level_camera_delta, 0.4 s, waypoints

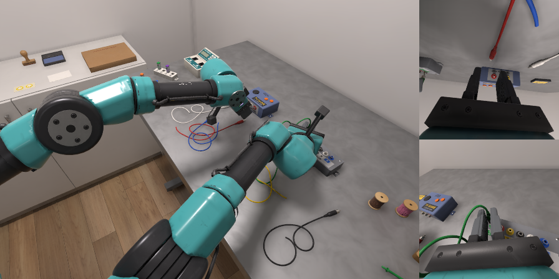R 297 492 522, 50 27 82, 85 0 -52, 9. L 112 508 637, 48 84 26, -49 0 87, 32. Camera 567, 0 72 70, 100 0 0

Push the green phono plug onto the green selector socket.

R500504500500500500491 L500500500
